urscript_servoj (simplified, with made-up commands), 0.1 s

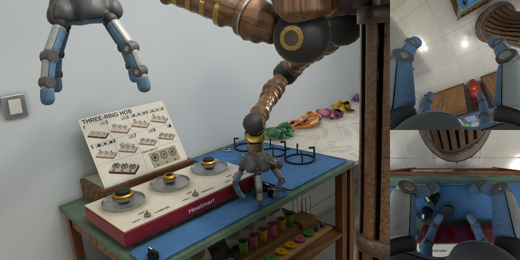R joints 49 69 -131 130 46 -76 70, 371 -132 26, 0 0 -100, 91 42 0, 101, tips 0 -62 178, 58 0 178, 0 59 178, -59 0 178. L joints -6 112 72 116 -118 -96 -25, 359 625 580, 0 0 -100, 0 -100 0, 195, tips 0 110 179, 110 0 179, 0 -110 179, -110 0 179. Torso joints 444. Base. Camera -171 1145 661, 51 -82 -25, -86 -51 -10
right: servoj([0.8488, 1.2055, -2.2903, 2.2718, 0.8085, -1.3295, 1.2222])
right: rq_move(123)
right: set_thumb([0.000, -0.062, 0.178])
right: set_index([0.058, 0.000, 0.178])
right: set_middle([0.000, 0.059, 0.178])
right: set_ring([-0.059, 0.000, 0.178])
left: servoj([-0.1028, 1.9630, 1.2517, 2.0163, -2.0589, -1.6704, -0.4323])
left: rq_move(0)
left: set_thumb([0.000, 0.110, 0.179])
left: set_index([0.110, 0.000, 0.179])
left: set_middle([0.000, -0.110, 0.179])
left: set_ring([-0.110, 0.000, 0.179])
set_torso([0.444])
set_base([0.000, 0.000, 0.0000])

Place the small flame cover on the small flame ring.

right: servoj([0.8424, 1.2019, -2.2869, 2.2718, 0.8077, -1.3352, 1.2272])
right: rq_move(130)
right: set_thumb([0.000, -0.062, 0.179])
right: set_index([0.061, 0.000, 0.179])
right: set_middle([0.000, 0.062, 0.179])
right: set_ring([-0.062, 0.000, 0.179])
set_base([0.000, 0.000, 0.0002])
